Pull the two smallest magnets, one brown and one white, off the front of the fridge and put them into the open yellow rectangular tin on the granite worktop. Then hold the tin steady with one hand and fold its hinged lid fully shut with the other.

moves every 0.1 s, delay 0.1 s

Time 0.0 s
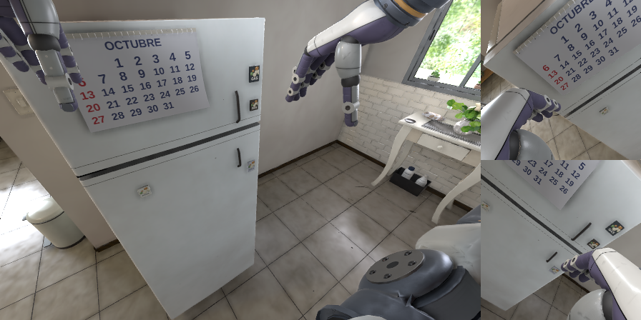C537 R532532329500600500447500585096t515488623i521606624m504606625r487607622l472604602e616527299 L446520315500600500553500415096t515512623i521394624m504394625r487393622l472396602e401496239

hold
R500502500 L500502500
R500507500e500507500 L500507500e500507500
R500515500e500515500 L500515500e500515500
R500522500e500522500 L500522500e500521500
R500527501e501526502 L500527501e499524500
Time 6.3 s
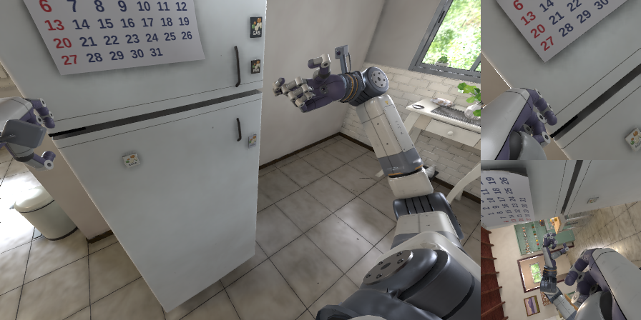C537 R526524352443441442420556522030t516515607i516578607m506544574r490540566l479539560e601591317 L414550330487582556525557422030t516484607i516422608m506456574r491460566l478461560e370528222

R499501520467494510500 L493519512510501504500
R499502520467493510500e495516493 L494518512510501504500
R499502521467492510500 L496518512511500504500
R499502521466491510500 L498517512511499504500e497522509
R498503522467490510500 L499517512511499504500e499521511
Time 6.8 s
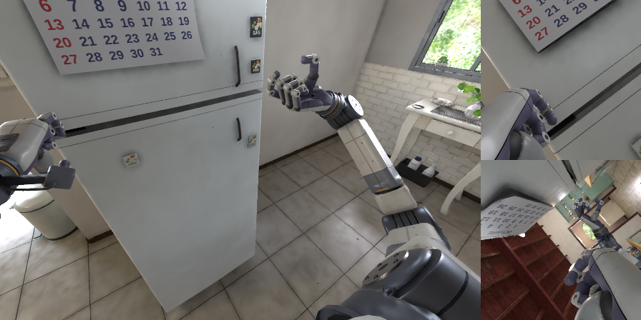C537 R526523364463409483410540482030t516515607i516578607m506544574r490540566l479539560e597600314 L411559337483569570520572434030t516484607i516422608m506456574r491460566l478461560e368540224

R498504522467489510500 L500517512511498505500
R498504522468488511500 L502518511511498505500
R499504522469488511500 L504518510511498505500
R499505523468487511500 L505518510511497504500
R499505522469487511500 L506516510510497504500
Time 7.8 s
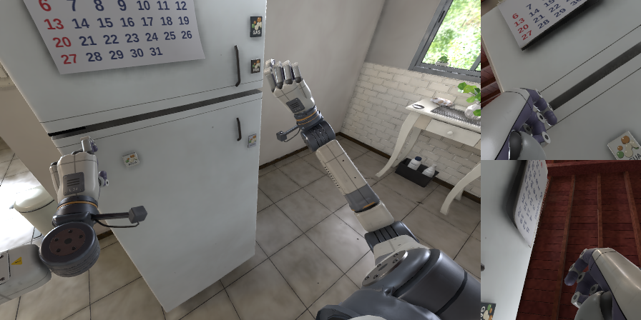C537 R525528391483432571433455441030t516515607i516578607m506544574r490540566l479539560e590611311 L415575348466536587512593466030t516484607i516422608m506456574r491460566l478461560e373563242

R498507522471484514500 L513516507509495505500
R498507521471484514500 L515516507509495505500
R498507521472483514500 L516515506509494504500
R498508520472483514500 L517515505509494504500e522519523
R498508520472483514500 L517514505509494504500e523517522
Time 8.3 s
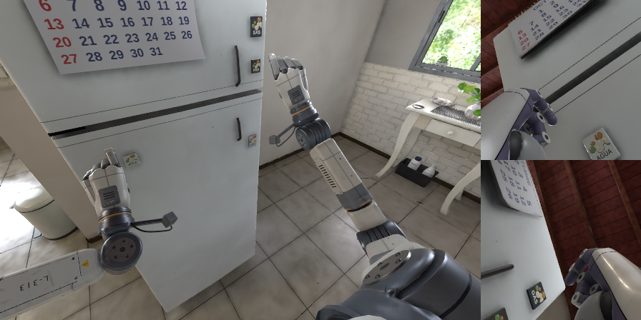C537 R524533403471469590465416460030t516515607i516578607m506544574r490540566l479539560e586612312 L422582351456519588507598483030t516484607i516422608m506456574r491460566l478461560e382575253

R498507519473484514500 L516512504508494503500e522516519
R498507518475485513500 L514511503506495502500
R499506515479487512500 L511509502505496502500
R499504511484490509500 L508506502504497502500
R499503507489494506500 L506504502503498502500
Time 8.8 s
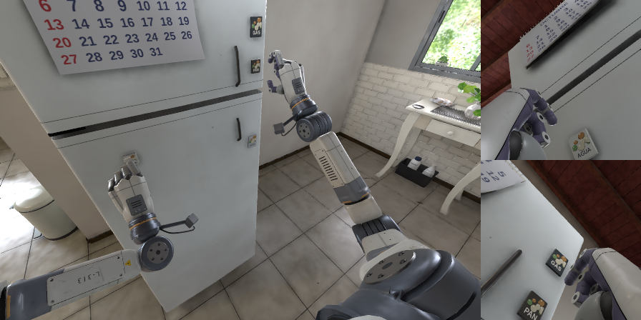C537 R522538412451498587494400495030t516515607i516578607m506544574r490540566l479539560e584611316 L429587353448505585503600495030t516484607i516422608m506456574r491460566l478461560e392583261

R500502504493496503500 L504502501e505508501
R500501502
hold
hold
hold
R496498505 L496499505
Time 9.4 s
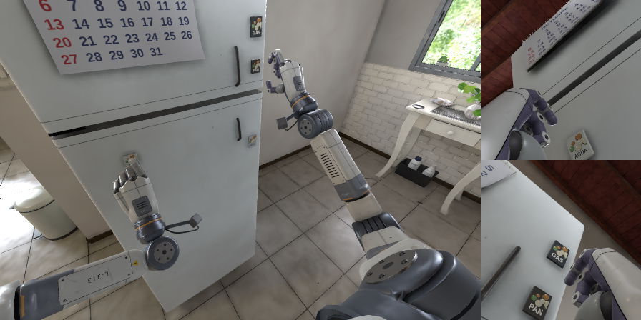C537 R522539414446504584498400503030t516515607i516578607m506544574r490540566l479539560e584610317 L431588353447503584502600497030t516484607i516422608m506456574r491460566l478461560e395586262

R491496510 L491497510
R486495516 L486496516
R484495519 L484496519
R486496518 L486496518
R489498514 L489498515
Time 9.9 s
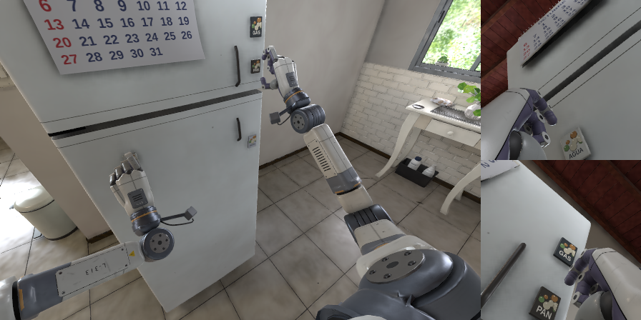C537 R517537419446504584498400503030t516515607i516578607m506544574r490540566l479539560e580607322 L426587359447503584502600497030t516484607i516422608m506456574r491460566l478461560e394585263

R492500512 L492499512e503496505
R493500511 L493499511
R494500509 L494500509
R495500507 L495501507
L496501505
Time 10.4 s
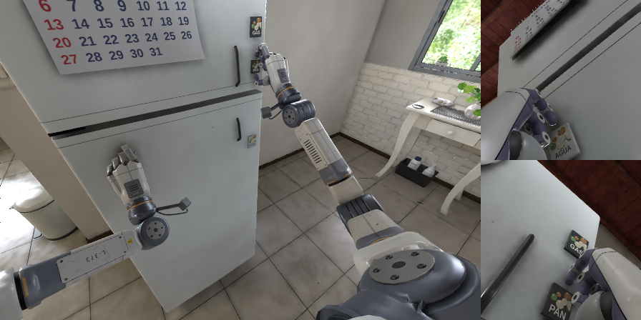C537 R513537425446504584498400503030t516515607i516578607m506544574r490540566l479539560e576604327 L421586365447503585502600498030t516484607i516422607m506456574r491460566l478461560e395584265

Lt500501500
hold
hold
R497504504i500495500 L497503503t501495499i500505500
R498505502 L499504502
R499505501 L499504501
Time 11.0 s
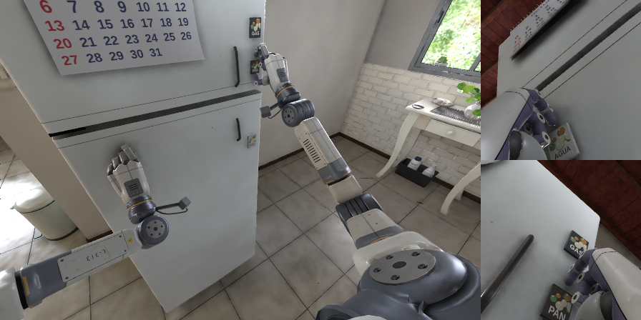C537 R513537426446504584498400503029t516516607i516576607m506544574r490540566l479539560e576604328 L421586366447503585502600497027t516482606i516424607m506456574r491460566l478461560e395584265

Ri500495500 Lt500501500i500505500
hold
Ri500498500 Lt500500501i500501500
Rt500504499i500497499m500500499l500500499 Lt500494499i500504499m500500498r500500498l501500498
Rt501508498i501494498m500500497r500500497l501500497 Lt501490498i501507498m500500497r500500497
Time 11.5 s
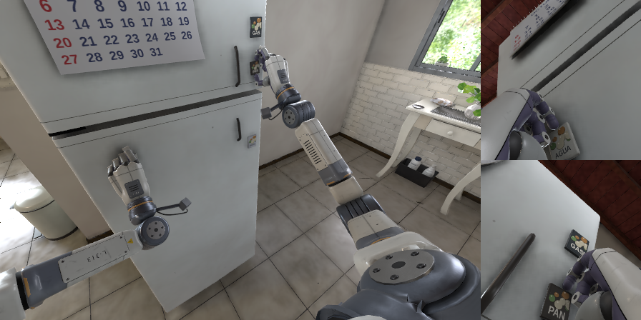C537 R513537425446504584498400503026t516516607i517570607m506544574r490540566l479539560e576604327 L422587366447503585502600497024t516481607i517428607m506456574r491460566l478461560e396584265

Rt501511498i501492497 Li501508497m500500497l501500497
Rm500500497r500500497 Lt501490498i501510497m500500497r500500497
Rt500509498i501490497m500500497r500500497l501500497 Lm500500497r500500497l501500497
R499500501m500500497 L499500502m500500497
Ri502490496m500500497r500500497 Lm500500497r499500497l500500498
